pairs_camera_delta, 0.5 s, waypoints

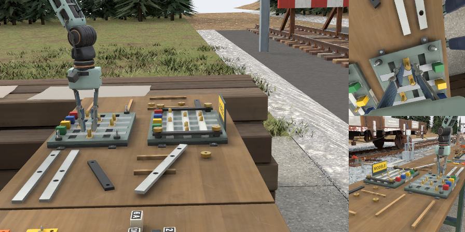R -275 27 1513, 3 97 24, -100 3 0, 23. Base. Camera 439, -2 -97 -24

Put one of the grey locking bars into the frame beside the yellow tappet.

position x=-28 y=-8 z=-92 rotation rx=+0.0 ry=-0.1 rz=+0.0 grip=+19 | base forward=+0 left=+0 turn_left=+0.0
